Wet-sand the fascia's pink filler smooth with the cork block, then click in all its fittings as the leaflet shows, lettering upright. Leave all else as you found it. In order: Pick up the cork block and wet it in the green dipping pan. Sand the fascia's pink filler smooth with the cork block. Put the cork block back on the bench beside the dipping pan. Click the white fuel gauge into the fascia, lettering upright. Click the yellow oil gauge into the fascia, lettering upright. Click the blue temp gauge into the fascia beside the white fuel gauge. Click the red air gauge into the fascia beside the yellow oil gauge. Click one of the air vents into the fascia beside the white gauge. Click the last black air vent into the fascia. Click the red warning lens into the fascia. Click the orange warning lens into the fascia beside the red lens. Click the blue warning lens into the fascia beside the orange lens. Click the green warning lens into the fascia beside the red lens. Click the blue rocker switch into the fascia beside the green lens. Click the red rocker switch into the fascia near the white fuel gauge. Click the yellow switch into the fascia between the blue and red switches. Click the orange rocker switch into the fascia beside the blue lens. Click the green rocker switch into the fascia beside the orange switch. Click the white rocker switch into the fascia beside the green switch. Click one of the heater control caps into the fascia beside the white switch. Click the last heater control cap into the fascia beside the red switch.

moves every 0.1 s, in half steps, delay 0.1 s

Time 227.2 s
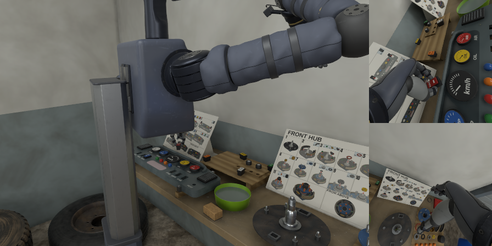C515 R597513465499600500591501541096t515488623i521606624m504606625r487607622l472604602e582493379 L482627601500600500404500527010t515471624i515437625m507455563r490458556l478458551e406552559

L372502529498542502500
L372502529498542502500
L374500529498542502500
L374502527500540502500
L378502526500540502500e510478527
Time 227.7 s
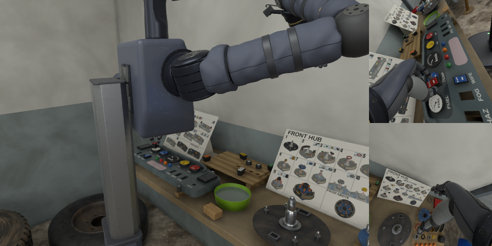C515 R597513465499600500591501541096t515488623i521606624m504606625r487607622l472604602e582493379 L448627609501600500421500562010t515471624i515437625m507455563r490458556l478458551e405548560

L392508523498536502500t500486496r500499500e519480531
L419522517498526502500
L447536510498518502500
L474536504
L494526501
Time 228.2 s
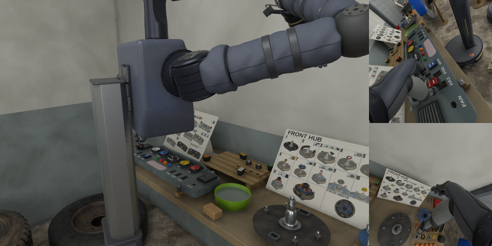C515 R597513465499600500591501541096t515488623i521606624m504606625r487607622l472604602e581493379 L429633613501600499437501577010t514471623i515437625m507455563r490457556l478458551e411549567

L500514498
hold
hold
hold
L498504498502496500500
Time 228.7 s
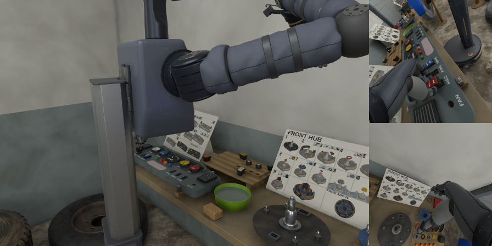C515 R597513465499600500591501541096t515488623i521606624m504606625r487607622l472604602e582493379 L429635613500600499437501577010t514471623i515437625m507455563r490457556l478458551e412550567

L496506494502492500500
L496506494
L498506496
L500506500t503486496i502513496
L500508500
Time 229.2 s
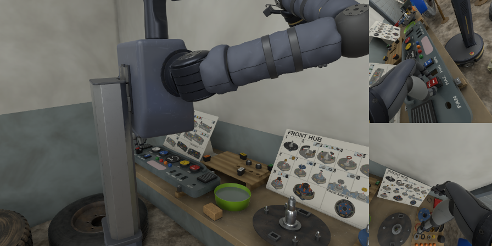C515 R597513465499600500591501541096t515488623i521606624m504606625r487607622l472604602e582493379 L428637612500600500434500575010t514471623i515437625m507455563r490457556l478458551e412551566

L500514500
L500518500
L498518498
L496518496
L496512498
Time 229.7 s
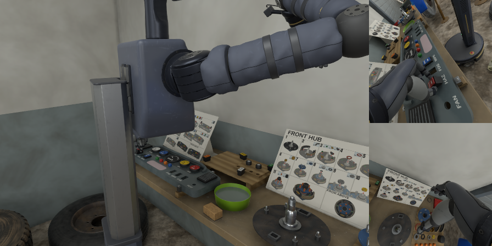C515 R597513465499600500591501541096t515488623i521606624m504606625r487607622l472604602e582493379 L429640612500600500434500575010t515471623i515437625m507455563r490457556l478458551e415553567

hold
hold
hold
L496498498
L496488498
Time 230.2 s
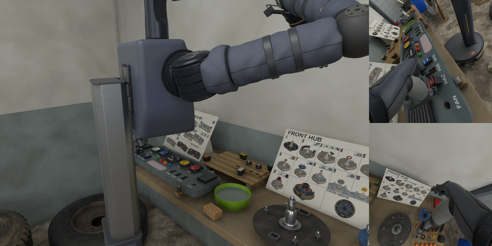C515 R597513465499600500591501541096t515488623i521606624m504606625r487607622l472604602e582493379 L429639612500600500434500575010t515471623i515437625m507455563r490457556l478458551e414553567

L496480498
L498474500500498500500
L500476500
L502484500
L502492500
